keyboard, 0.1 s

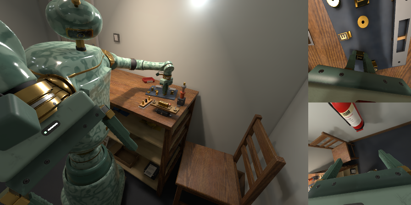R -59 205 122, 58 81 -6, -47 27 -84, 110. L 122 496 1036, -1 100 1, 70 0 72, 21. Base. Camera 532, 3 50 86, 100 -6 0

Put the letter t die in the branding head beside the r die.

L> r5 x21
